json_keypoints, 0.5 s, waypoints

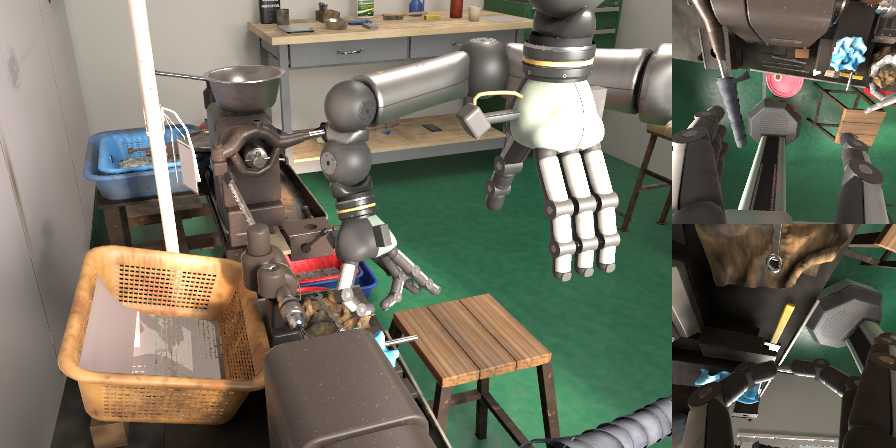R 541 -323 828, -8 40 -91, -95 -32 -6, 14, tips 0 -17 129, 23 99 132, 0 15 131, -23 99 132. L 482 -64 1080, 0 0 -100, 0 -100 0, 126, tips 0 76 145, 23 -74 147, 0 -74 147, -23 -74 147. Camera 832 394 1342, -27 -86 -43, -95 31 -2
{"right": {"points": [550.8, -371.1, 937.9, 557.3, -317.4, 829.5, 525.4, -328.2, 827.5], "thumb": [0.0, -16.6, 128.6], "index": [23.0, 99.5, 131.9], "middle": [0.0, 14.8, 130.6], "ring": [-23.0, 99.5, 131.9]}, "left": {"points": [481.8, -63.9, 1200.5, 481.5, -136.6, 1080.3, 481.6, 9.5, 1080.7], "thumb": [0.0, 75.8, 144.9], "index": [23.0, -74.1, 146.5], "middle": [0.0, -74.1, 146.5], "ring": [-23.0, -74.1, 146.5]}}

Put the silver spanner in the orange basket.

{"right": {"points": [577.1, -395.4, 965.3, 588.3, -370.2, 847.3, 556.5, -381.7, 846.7], "thumb": [0.0, -17.0, 129.0], "index": [23.0, 102.8, 129.1], "middle": [0.0, 15.0, 130.5], "ring": [-23.0, 102.8, 129.1]}, "left": {"points": [481.2, -64.9, 1201.2, 480.9, -137.7, 1081.1, 481.1, 8.4, 1081.4]}}
